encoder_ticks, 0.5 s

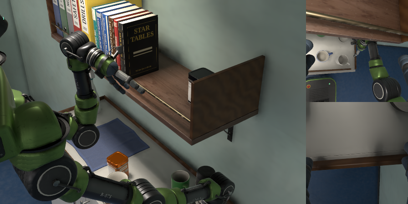R joints 0 39 37 0 -116 0, 600 -221 945, 0 0 -100, 100 0 0, 126, tips 0 -75 146, 12 74 147, -12 74 147. L joints -6 41 143 -117 110 -30, 487 41 1504, 54 -38 -75, -9 -91 40, 123, tips 0 70 145, 12 -69 146, -12 -69 146. Torso joints 816. Camera -108 -958 2173, 48 70 -53, 82 -57 -2
2048,2492,2467,2048,731,2048,126,0,-75,146,12,74,147,-12,74,147,1980,2512,3677,716,3299,1703,123,0,70,145,12,-69,146,-12,-69,146,816

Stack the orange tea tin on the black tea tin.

2048,2491,2467,2048,731,2048,126,0,-75,146,12,74,147,-12,74,147,2137,2255,3672,794,3291,1463,123,0,71,145,12,-69,146,-12,-69,146,816
